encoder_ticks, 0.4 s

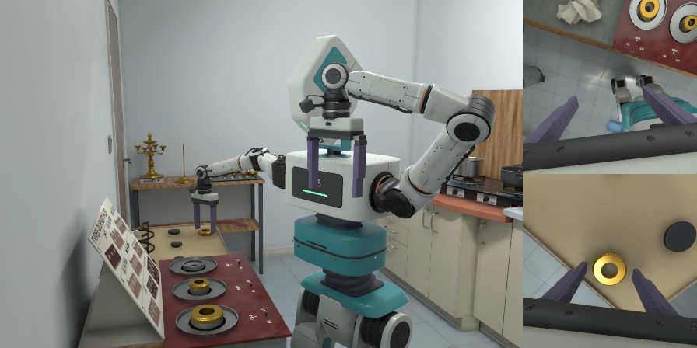R joints 86 116 -107 55 -76 75 -76, 39 -797 34, 0 0 -100, 21 -98 0, 90. L joints 159 44 -110 108 -36 105 -118, 286 200 415, 0 1 -100, 0 -100 -1, 128. Torso joints 390. Base. Camera 1086 923 638, -61 -77 -18, -78 62 -1
3024,3373,834,2671,1180,2896,1182,90,3857,2554,791,3277,1637,3245,704,128,390,0,0,2048

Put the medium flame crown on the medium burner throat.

3039,3369,809,2665,1182,2883,1180,63,3857,2553,792,3275,1638,3246,704,128,389,0,0,2048
